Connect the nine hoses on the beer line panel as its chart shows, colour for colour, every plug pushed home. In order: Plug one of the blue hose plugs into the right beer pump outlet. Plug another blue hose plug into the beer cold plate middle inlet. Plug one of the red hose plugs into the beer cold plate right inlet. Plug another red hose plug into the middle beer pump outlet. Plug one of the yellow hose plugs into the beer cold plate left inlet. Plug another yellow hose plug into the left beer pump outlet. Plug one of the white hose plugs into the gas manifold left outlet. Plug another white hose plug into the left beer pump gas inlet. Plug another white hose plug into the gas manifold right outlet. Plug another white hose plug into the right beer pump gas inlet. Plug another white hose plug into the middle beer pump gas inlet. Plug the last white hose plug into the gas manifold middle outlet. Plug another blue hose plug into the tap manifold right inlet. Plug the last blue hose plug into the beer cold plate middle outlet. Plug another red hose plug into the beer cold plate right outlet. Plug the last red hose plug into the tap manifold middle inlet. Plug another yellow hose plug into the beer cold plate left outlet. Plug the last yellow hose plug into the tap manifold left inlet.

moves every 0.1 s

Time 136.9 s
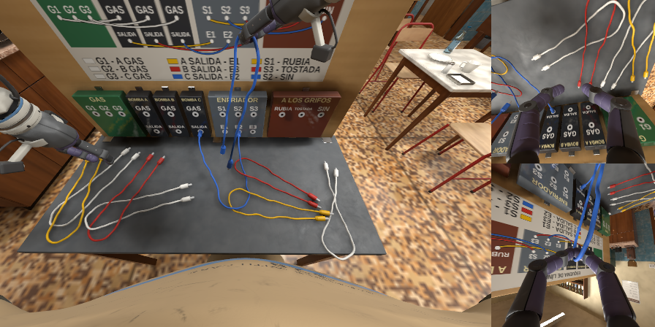C555 R501529344443558558429500430000t500496645i500505647e593498291 L409583313504598520401500517027t500522646i500478647e369508261 E500554

hold
hold
hold
hold
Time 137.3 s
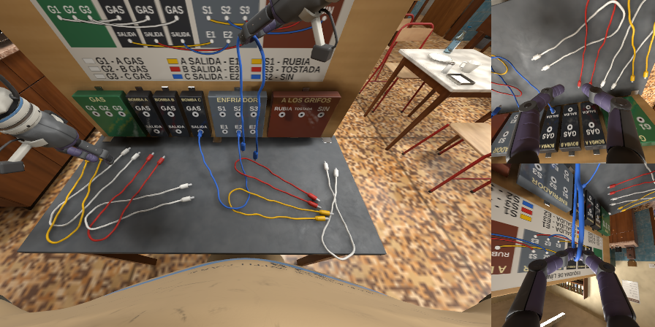C555 R501529344443558558429500430000t500496645i500505647e593498291 L409583313504598520401500517027t500522646i500478647e369508261 E500554

hold
hold
hold
hold
